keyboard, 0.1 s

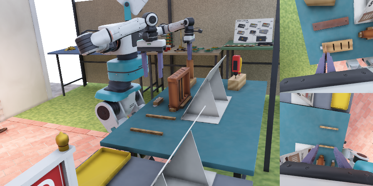R 40 314 1231, 0 100 1, -89 0 45, 66. L 337 384 1912, 0 100 0, -45 0 -89, 6. Base. Camera 577, -2 31 95, 100 8 0

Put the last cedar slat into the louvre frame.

L> r6 x6
